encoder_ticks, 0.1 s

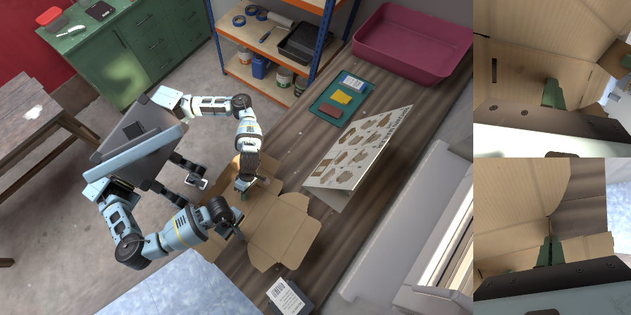R joints 153 22 -101 81 94 -90 66, 643 -141 894, 28 -14 -95, -18 -98 9, 3. L joints 130 26 -80 89 102 -69 55, 593 6 836, 8 -54 -84, -14 -84 53, 0. Torso joints 205. Base. Camera 786 -182 1841, -28 32 -91, 88 45 -12
3790,2304,903,2966,3121,1020,2793,3,3531,2348,1138,3059,3210,1260,2671,0,205,0,0,2048

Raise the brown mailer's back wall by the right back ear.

3793,2288,910,2973,3155,982,2853,4,3522,2345,1124,3055,3199,1260,2669,0,204,0,0,2048
